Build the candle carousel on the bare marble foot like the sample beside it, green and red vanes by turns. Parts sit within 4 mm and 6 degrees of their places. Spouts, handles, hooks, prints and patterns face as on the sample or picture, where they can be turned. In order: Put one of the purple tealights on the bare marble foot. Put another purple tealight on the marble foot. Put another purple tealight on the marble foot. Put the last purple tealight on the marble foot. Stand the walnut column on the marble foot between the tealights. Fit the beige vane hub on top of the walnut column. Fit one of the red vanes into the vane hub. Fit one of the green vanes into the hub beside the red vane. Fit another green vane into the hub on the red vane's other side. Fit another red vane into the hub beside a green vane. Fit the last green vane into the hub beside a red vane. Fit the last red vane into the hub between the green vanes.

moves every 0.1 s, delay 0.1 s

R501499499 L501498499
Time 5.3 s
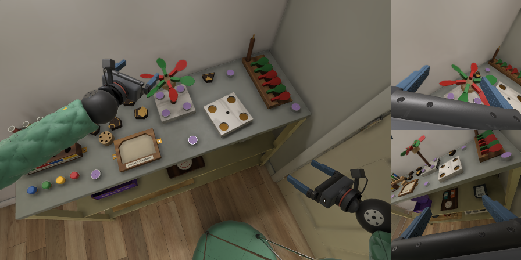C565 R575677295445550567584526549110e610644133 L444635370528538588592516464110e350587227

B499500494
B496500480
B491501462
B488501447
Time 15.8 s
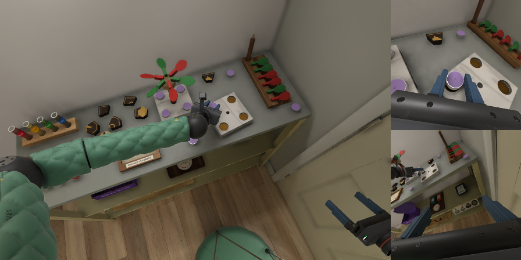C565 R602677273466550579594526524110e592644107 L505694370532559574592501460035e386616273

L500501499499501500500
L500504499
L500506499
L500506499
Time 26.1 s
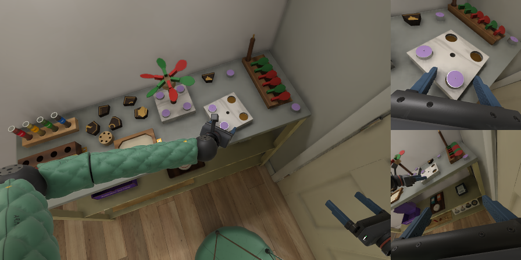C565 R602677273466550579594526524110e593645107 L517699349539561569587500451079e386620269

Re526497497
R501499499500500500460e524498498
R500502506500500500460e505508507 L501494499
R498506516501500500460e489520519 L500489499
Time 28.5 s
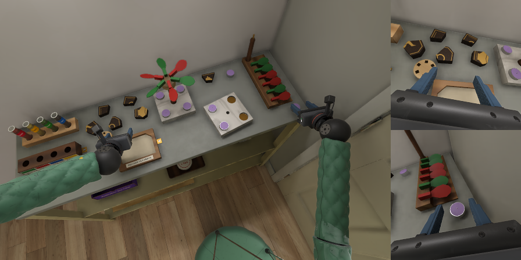C565 R595697369484556582598500519055e586684201 L407691336481567572596499527079e349581222

L458511496499489500500
L469509497499491500500
L486504498
L495501498
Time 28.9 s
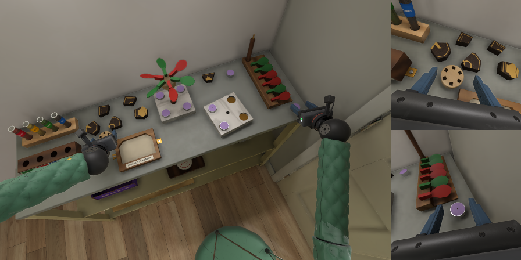C565 R595697369484556582598500519055e586684201 L391696335470568567591499541079e348579219

hold
L502498499
hold
hold
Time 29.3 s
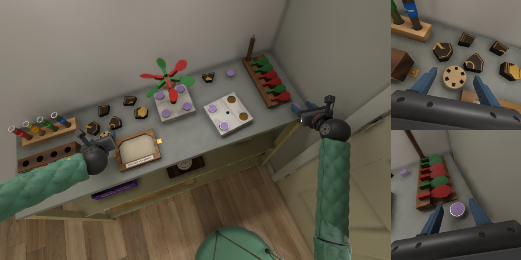C565 R595697369484556582598500519055e586684201 L390696335470568567591500541079e348579219

hold
R501498498
hold
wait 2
R500505504
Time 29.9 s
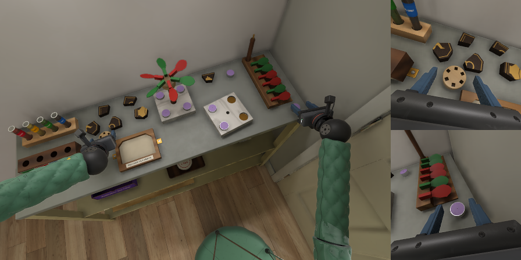C565 R595696369484556582598500519055e586684201 L390696335470568567591500541079e348579219

R499512509500501500500
R499516509
R499516505
R500510501
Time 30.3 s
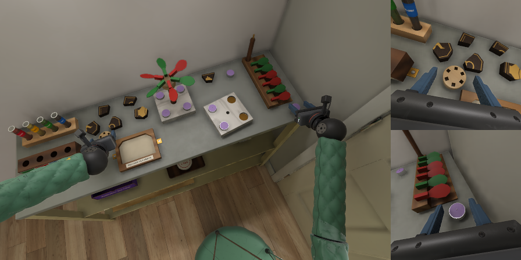C565 R594701372485556582598500519055e585684203 L390696335470568567591500541079e348579219

hold
hold
hold
R501499499500500500479
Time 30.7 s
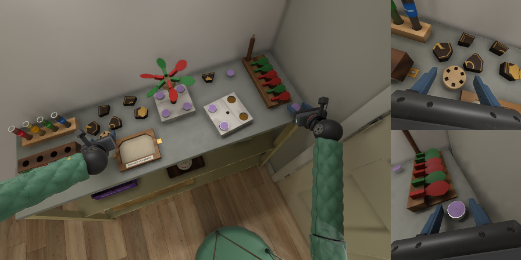C565 R594704372485556582598500519055e585684203 L390696335470568567591500541079e348579219

hold
hold
hold
hold
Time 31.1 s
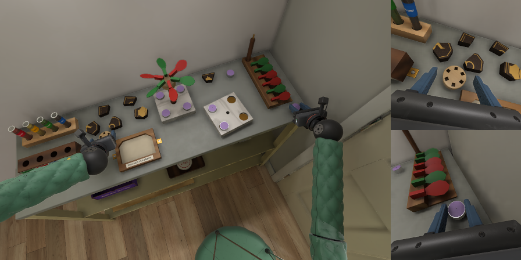C565 R594704372485556582598500519035e584684203 L390696335470568567591500541079e348579219

hold
R501495499
R500491499e500500503
R493487497
R484486494500499501500e491499498
